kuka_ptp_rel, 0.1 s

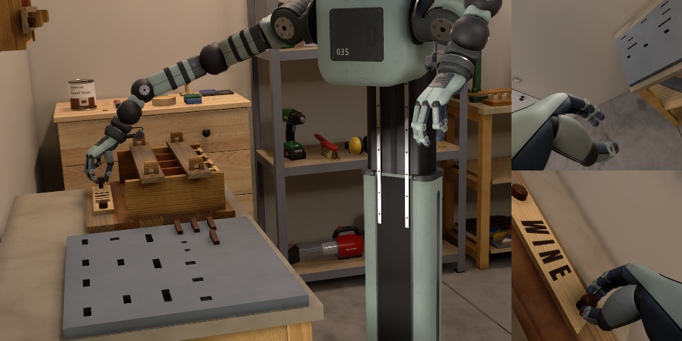R joints 163 110 8 59 33 0 -106, 371 -680 58, 4 0 -100, 91 -42 4, 15, tips 12 26 104, 20 54 105, 5 53 105, -9 37 47. L joints 152 22 -25 119 -19 1 -40, 473 346 270, 0 0 -100, -98 19 0, 35, tips 13 -16 104, 20 -63 105, 5 -63 105, -8 -34 55. Torso joints 831. Base. Camera 1725 906 540, -77 -59 -23, -60 80 -5

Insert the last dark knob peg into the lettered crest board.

R: PTP_REL {A1 1.07, A2 0.42, A3 -1.10, A4 -0.83, A5 -0.33, A6 -0.25, A7 -0.55}
R: GRIP(0.0)
R: SET_thumb({thumb_x 1.4, thumb_y 0.1, thumb_z 0.0})
R: SET_index({index_x -1.0, index_y -0.6, index_z -0.1})
L: GRIP(34.4)
